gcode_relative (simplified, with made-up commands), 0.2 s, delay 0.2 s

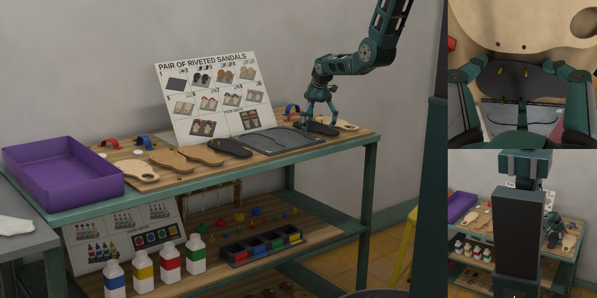R 492 -143 31, 0 0 -100, -85 53 0, 109, tips 0 -73 153, 42 24 152, -58 33 152. Base. Camera -789 1490 636, 70 -64 -32, -68 -73 -1

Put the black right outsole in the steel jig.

G91 G1 X-0.4 Y3.0 Z14.9 A0.0 B0.0 C0.0 S93.8
